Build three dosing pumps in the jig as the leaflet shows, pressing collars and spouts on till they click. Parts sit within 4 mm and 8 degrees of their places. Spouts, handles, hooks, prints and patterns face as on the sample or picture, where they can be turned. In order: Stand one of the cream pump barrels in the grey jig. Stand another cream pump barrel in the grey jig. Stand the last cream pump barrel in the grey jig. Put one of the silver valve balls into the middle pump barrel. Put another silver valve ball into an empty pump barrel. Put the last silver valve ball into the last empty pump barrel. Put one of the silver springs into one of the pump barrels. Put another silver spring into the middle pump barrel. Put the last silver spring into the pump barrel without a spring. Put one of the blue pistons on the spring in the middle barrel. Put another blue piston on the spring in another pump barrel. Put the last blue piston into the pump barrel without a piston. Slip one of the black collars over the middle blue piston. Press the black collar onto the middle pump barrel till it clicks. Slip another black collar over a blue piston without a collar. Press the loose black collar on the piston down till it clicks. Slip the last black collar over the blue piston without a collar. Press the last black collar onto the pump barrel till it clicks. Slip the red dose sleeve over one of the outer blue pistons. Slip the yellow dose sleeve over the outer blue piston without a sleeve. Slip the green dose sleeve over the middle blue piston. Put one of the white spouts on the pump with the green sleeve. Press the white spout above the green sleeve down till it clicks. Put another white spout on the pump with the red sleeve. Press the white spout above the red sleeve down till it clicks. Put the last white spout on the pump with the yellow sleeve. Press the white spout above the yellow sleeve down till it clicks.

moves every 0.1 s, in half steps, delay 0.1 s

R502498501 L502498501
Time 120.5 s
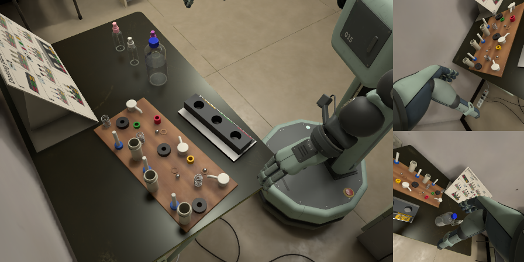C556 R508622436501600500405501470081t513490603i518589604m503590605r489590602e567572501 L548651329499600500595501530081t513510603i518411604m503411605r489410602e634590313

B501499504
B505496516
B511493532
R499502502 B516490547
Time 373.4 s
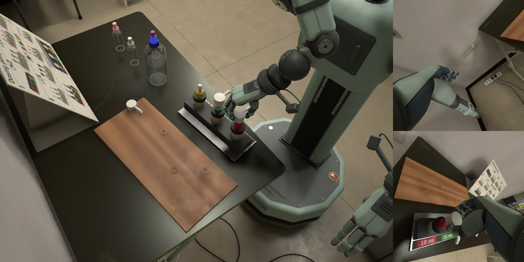C556 R532670380498600502400498500027t512519605i520559606m506559605r492536547e546572418 L577651300499600500573501568081t513510603i518411604m503411605r489410602e661590323

Rm500507500r500498505
Rr500498506
Ri500502499r500499505
hold
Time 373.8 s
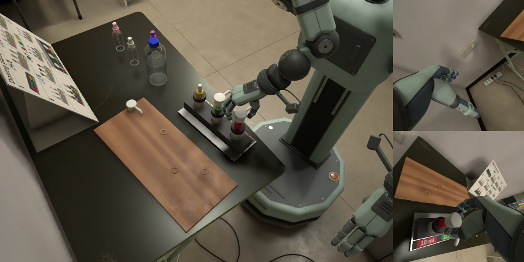C556 R532670380498600502400498500042t512512605i520567606m506567605r492534552e546572418 L577651300499600500573501568081t513510603i518411604m503411605r489410602e661590323

hold
Rr500500501
R500490503
R500472503
R498450503500496500500
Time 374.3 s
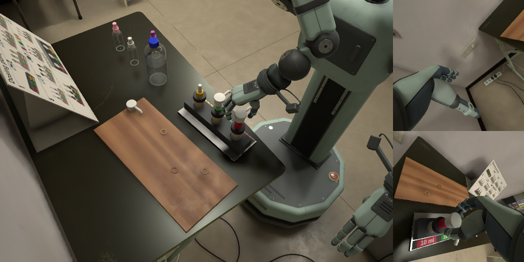C556 R532668380498600502400498500043t512512605i520568605m506567605r492533555e546571419 L577651300499600500573501568081t513510603i518411604m503411605r489410602e661590323

R492428507500492500500
R470438515501488498500
R438478527501486498500
R412512535500484497500e426508546
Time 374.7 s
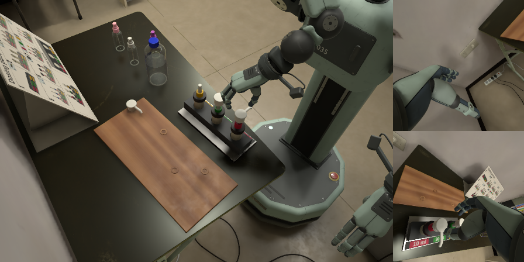C556 R527656381498600502400498493043t512512605i520568605m506567605r492533555e543565431 L577651300499600500573501568081t513510603i518411604m503411605r489410602e661590323

R401530539500486497500e416520546
R398534542500486500500e418526550
R402532540500486500500
R404530542500486500500
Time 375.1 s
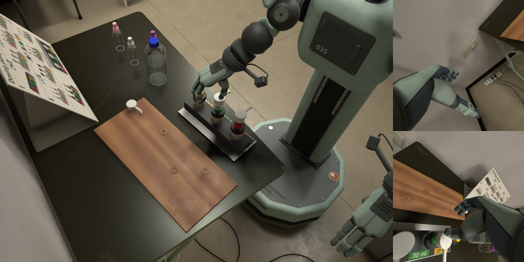C556 R506663390499600502402500482043t512512605i520568605m506567605r492533555e526570443 L577651300499600500573501568081t513510603i518411604m503411605r489410602e661590323

R401530542500486500500
R401532542498486499500
R401532539498486499500
R401532539500486500500
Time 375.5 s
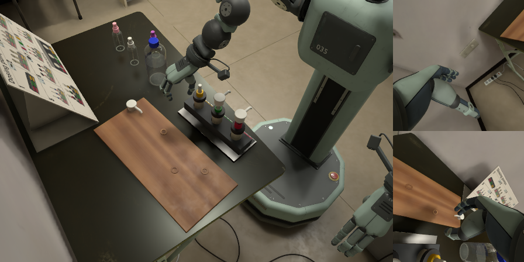C556 R485670398501600502404501472043t512512605i520568605m506567605r492533555e513579458 L577651300499600500573501568081t513510603i518411604m503411605r489410602e661590323

R402532540500486500500
R402532540500484500500
R404534539500482500500
R416544533500484500500
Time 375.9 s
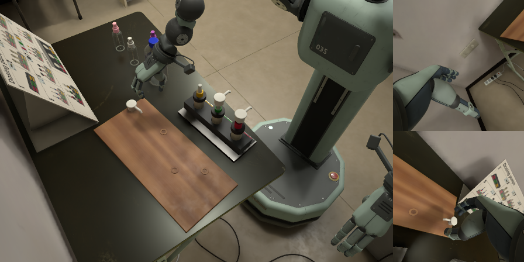C556 R467676406501600502407502463043t512512605i520568605m506567605r492533555e507586468 L577651300499600500573501568081t513510603i518411604m503411605r489410602e661590323

R435560525500486500500e470556515
R458564518500490500500
R480552510500494500500
R495532503500496500500
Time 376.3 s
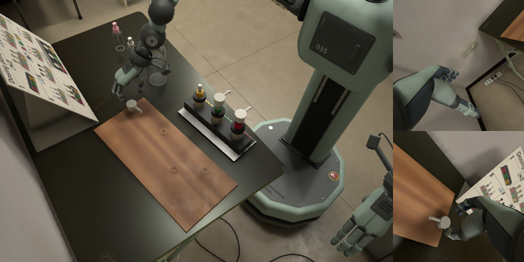C556 R451689412502600502411503454043t512512605i520568605m506567605r492533555e501598472 L577651300499600500573501568081t513510603i518411604m503411605r489410602e661590323

R502512501
hold
hold
hold
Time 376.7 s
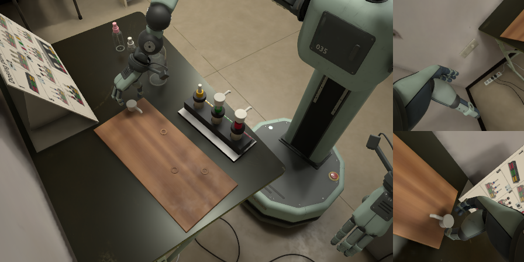C556 R451692412502600502412503453043t512512605i520568605m506567605r492533555e501599472 L577651300499600500573501568081t513510603i518411604m503411605r489410602e661590323

hold
hold
R504498498
hold
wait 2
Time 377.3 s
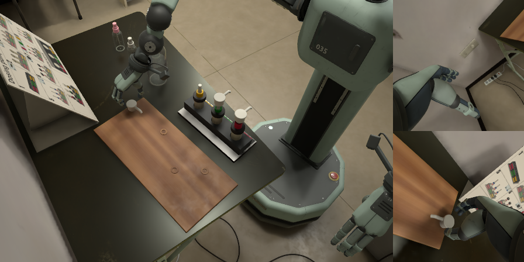C556 R451692412502600502412502453043t512512605i520568605m506567605r492533555e501599471 L577651300499600500573501568081t513510603i518411604m503411605r489410602e661590323

R499516502499500502500
R498532503498500503500
R498536503498500503500
R499526502
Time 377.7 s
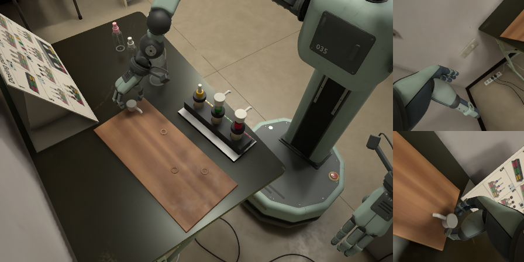C556 R451697412500600501412501452043t512512605i520568605m506567605r492533555e499602471 L577651300499600500573501568081t513510603i518411604m503411605r489410602e661590323

R502514501
R502504501
hold
hold
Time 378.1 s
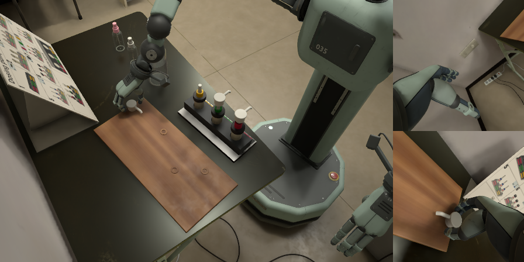C556 R451699412500600501412500452043t512512605i520568605m506567605r492533555e499603470 L577651300499600500573501568081t513510603i518411604m503411605r489410602e661590323

Rt500502500i500498500m500498500
Rt500505500i500495500m500495500
Rt500509500i500491500m500492500
Rt500511500i500490500m500490500
Rt500501500i500499500m500499500
Rt501505499i499498500m500497499r500501499
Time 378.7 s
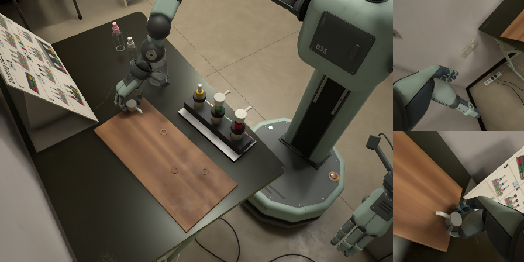C556 R451699412500600501412500452025t512520605i520558605m506558605r492533555e499604470 L577651300499600500573501568081t513510603i518411604m503411605r489410602e661590323

R502494501t501508498i499497500m499496499r500500497
R502480501500494500500t501509498
R504466501500486500500i500496499m500496499r500500498
R514462498500480500500i500495499m500495499r500500498
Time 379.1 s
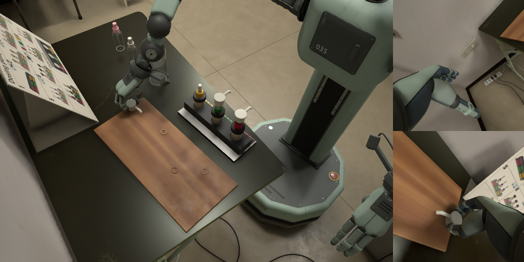C556 R451697412500600501413500450023t513522604i520558606m505558605r492534553e500602472 L577651300499600500573501568081t513510603i518411604m503411605r489410602e661590323

R528466497500474500500r500500498
R549462495500462500500r500500498
R566454493500452500500r500500498
R577448492500446500500
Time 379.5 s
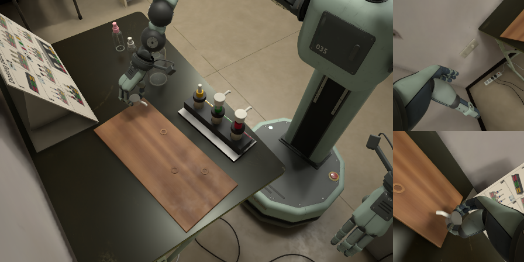C556 R458689411500600501428500431023t513522604i520557605m505557605r492534550e503597480 L577651300499600500573501568081t513510603i518411604m503411605r489410602e661590323

R583446491501442498500t500508498i499497499r500501498e521486544
R584444490501440498500e522486537
R586444491501440498500
R586446491500440500500
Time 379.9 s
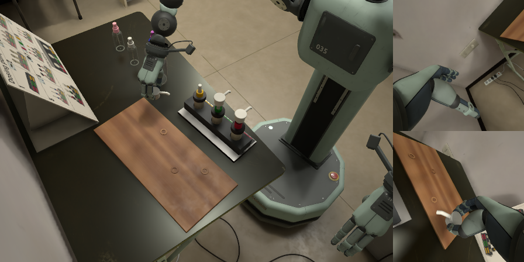C556 R475678408500600501463501407022t513522604i519558605m505557605r492535548e509594489 L577651300499600500573501568081t513510603i518411604m503411605r489410602e661590323

R583446491498440499500r500501499
R580446492500442497500
R577448492501446498500
R562460493501452498500
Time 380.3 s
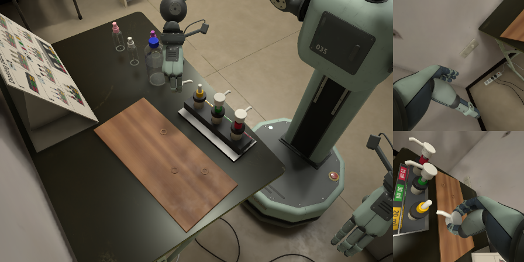C556 R493666406500600501505501400022t513522604i519558605m505557605r492536547e513588491 L577651300499600500573501568081t513510603i518411604m503411605r489410602e661590323

R545476495501460498500
R530496498500468500500
R518512499500478500500
R510512500498488499500
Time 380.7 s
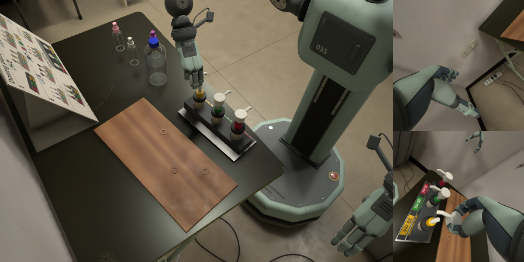C556 R501663405500600501533501405022t513522604i519558605m505557605r492536547e513586488 L577651300499600500573501568081t513510603i518411604m503411605r489410602e661590323

hold
hold
hold
R507502513
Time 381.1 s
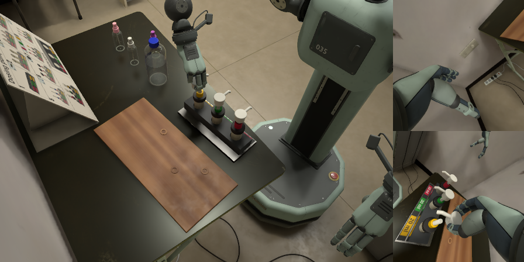C556 R502664404500600501536501407022t513522604i519558605m505557605r492536547e513587488 L577651300499600500573501568081t513510603i518411604m503411605r489410602e661590323

R513504523497498500500t499507499m500496498
R513508523494498501500
R511510519494500501500
R507512511
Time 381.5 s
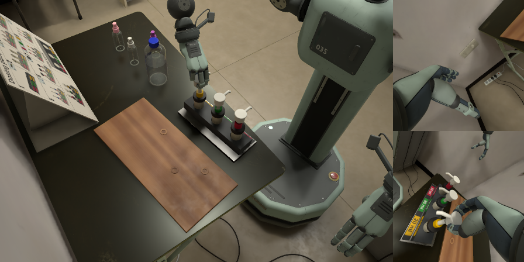C556 R504665408500600498536498407023t512522604i519557605m505557605r492536547e514589493 L577651300499600500573501568081t513510603i518411604m503411605r489410602e661590323

R505512504
R502512501
R502512501
R502508501
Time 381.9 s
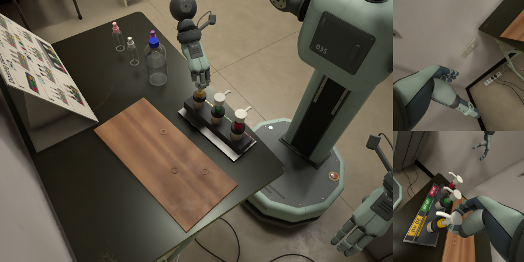C556 R504668409500600498536498407023t511522604i519557605m505557605r492536547e513591493 L577651300499600500573501568081t513510603i518411604m503411605r489410602e661590323

hold
hold
hold
Rt501504499i500498500m500498499
Rt501500500i500499500m500499500
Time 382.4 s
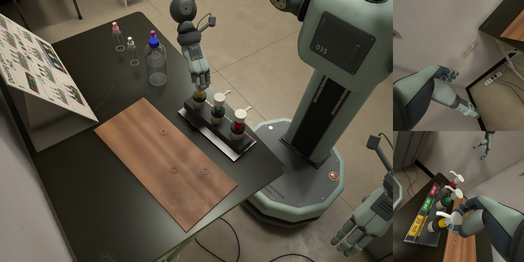C556 R505669409500600498536498407023t512522604i519558605m505557605r492536547e513591493 L577651300499600500573501568081t513510603i518411604m503411605r489410602e661590323

Rt500499500i500501500m500501500
hold
Rt500499500i500502500m500501500
Rm500501500
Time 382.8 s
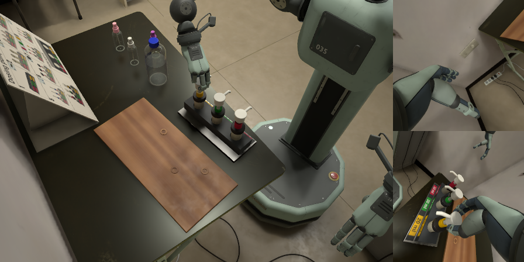C556 R505669409500600498536498407026t512520604i520559605m505559605r492536547e513591493 L577651300499600500573501568081t513510603i518411604m503411605r489410602e661590323

Rt500495500i500505500m500505500
Rt500493500i500506500m500506500r500499504
Ri500504500m500505500
Rt501497500i500502500m500503500r500499505
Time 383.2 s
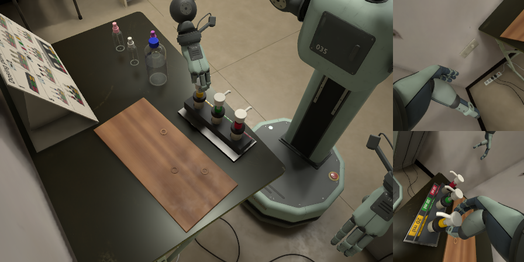C556 R504669409500600498536498407037t512514604i520565605m505564605r492535550e513591493 L577651300499600500573501568081t513510603i518411604m503411605r489410602e661590323

Rr500499504
Rr500499504
R502494501502500501500
R502484501504500501500
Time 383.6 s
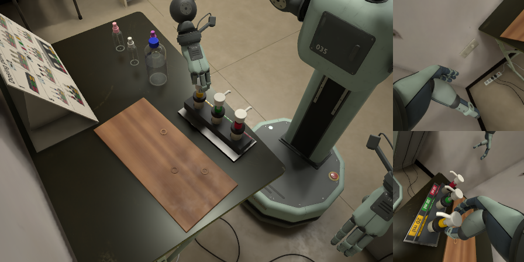C556 R504669409500600498536498407039t513514604i520565605m505565605r492534555e513590493 L577651300499600500573501568081t513510603i518411604m503411605r489410602e661590323

R501474498504500501500
R502472497504500501500
R504480498
R503490500503500500500
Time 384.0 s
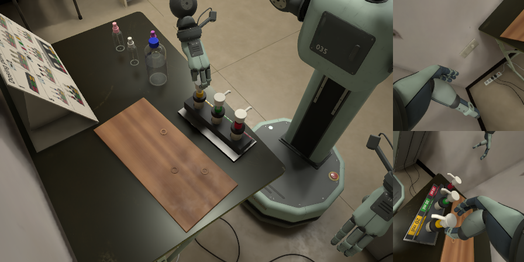C556 R505664408499600501536501407039t513513604i520565605m505565605r492534555e514587492 L577651300499600500573501568081t513510603i518411604m503411605r489410602e661590323

hold
hold
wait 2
Rt500504500i500497500m500497500
Rt500507500i500493500m500493500
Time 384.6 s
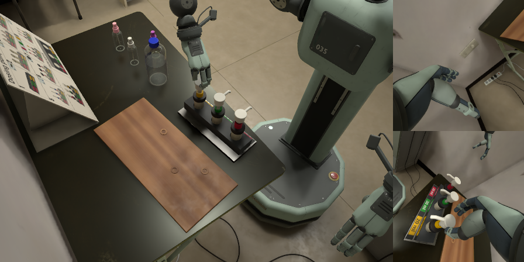C556 R505664408500600502536502407038t513514604i520564605m505565605r492534555e515586491 L577651300499600500573501568081t513510603i518411604m503411605r489410602e661590323

Rt500510500i500490500m500490500
Rt500511500i500489500m500489500
Rt500504499i500498499m500498499
Rt501516495i499493498m500493497r500501498
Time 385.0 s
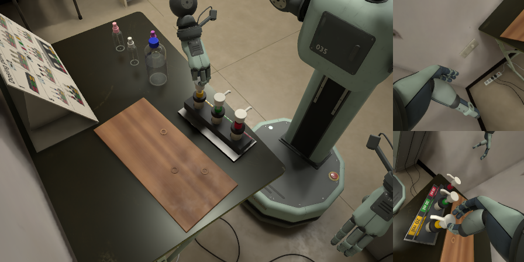C556 R505664408500600502536502407016t513525604i520554605m505554605r492534555e515586491 L577651300499600500573501568081t513510603i518411604m503411605r489410602e661590323

Rt500501500i500498500m500498500r500500501
Rt500500501m500497501r500500501
Rt500499500m500500501r500500501
Rt502517494i499492498m499492497r500500498
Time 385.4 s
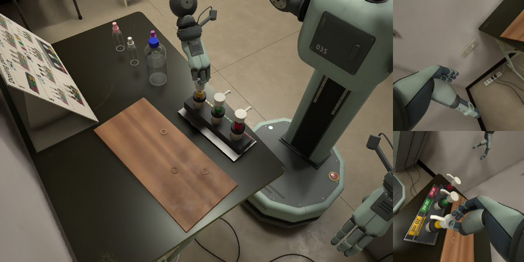C556 R505664408500600502536502407011t513528604i520552605m505552605r492534556e515586491 L577651300499600500573501568081t513510603i518411604m503411605r489410602e661590323

Rt500499500i500499500m500499500r500500499
Rt501507498i500496498m500496498r500500499
R500502503t499491503i501503501m501504502r500500501
R500506503497498500500
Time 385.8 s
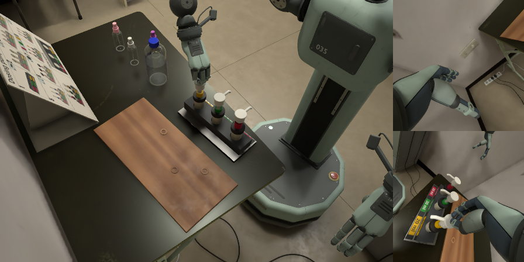C556 R505664408500600502536502407000t514535602i519548604m505548603r492534554e515586491 L577651300499600500573501568081t513510603i518411604m503411605r489410602e661590323

R502508501
R502508501
R500510503t500498501
R499516507i500501500e492512501
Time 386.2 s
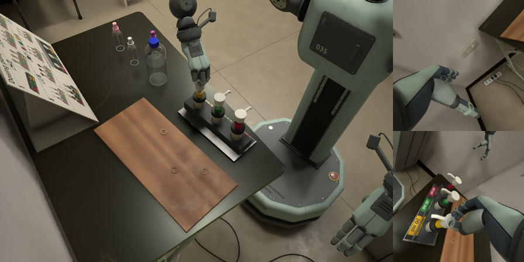C556 R504665408499600501537501407009t513529604i520550605m506551605r492534555e514587491 L577651300499600500573501568081t513510603i518411604m503411605r489410602e661590323

R498522509
R495526509t500498501i500502501
R495530509
R498534509m499501501
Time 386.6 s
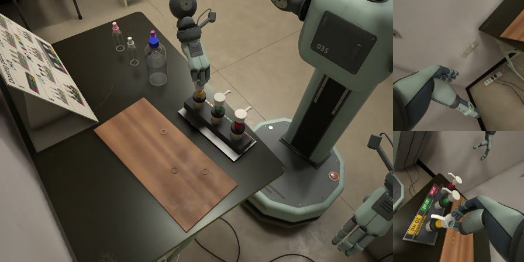C556 R504665408499600500537500407009t513529604i520549605m506550605r492534555e513589492 L577651300499600500573501568081t513510603i518411604m503411605r489410602e661590323

Rt499498501i500503501
R495534509
Rt500497501m500502501
Ri501504502
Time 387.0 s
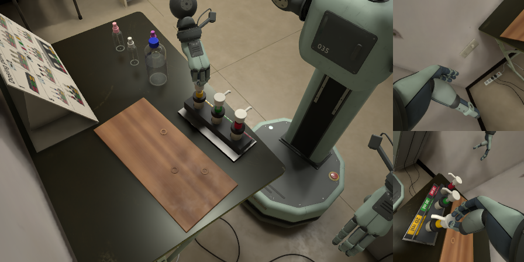C556 R504665408498600500537500407008t512529604i519549605m505550605r492534555e513588492 L578651300499600500573501568081t513510603i518411604m503411605r489410602e661590323

hold
R498528509
R499518507i501505502
R501508506t499496501i501506502m501502501
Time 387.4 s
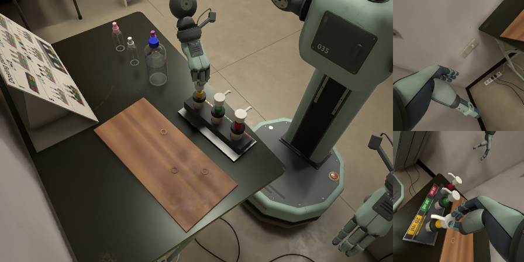C556 R504665408499600500537500407009t513529604i520549605m505551605r492534555e513588492 L577651300499600500573501568081t513510603i518411604m503411605r489410602e661590323

R500496503
R503492502
R503494502t500500499i500503500m500499500
Rt500502499i500498499m500499499
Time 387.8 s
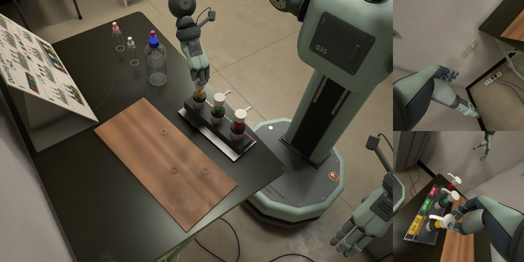C556 R504664409500600501537501407016t512525605i521555607m506552606r492534555e514588492 L577651300499600500573501568081t513510603i518411604m503411605r489410602e661590323

Ri499497498
Rt500501500i500497499
hold
Rt500496500i500503500m500504500
Rt500493500i500507500m500508500
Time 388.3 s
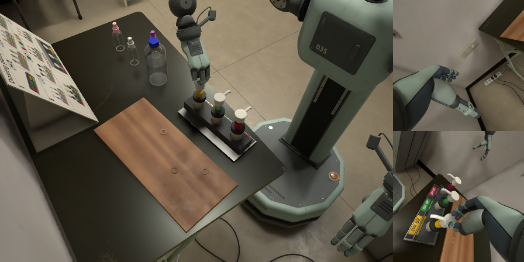C556 R504664409500600501537501407013t512527604i520552605m506552605r492534555e514588492 L577651300499600500573501568081t513510603i518411604m503411605r489410602e661590323

Rt500490500i500510500m500510500
Rt500489500i500511500m500511500
Ri500508500
hold
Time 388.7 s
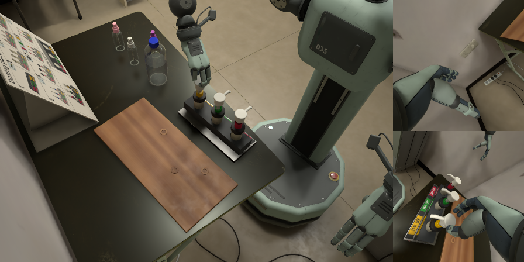C556 R504664409499600501537501407037t512515604i520564605m506564605r492534555e514588492 L577651300499600500573501568081t513510603i518411604m503411605r489410602e661590323

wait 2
Rt501499500
hold
R502504501497500500500
R500514500496500499500
R500522500494500498500
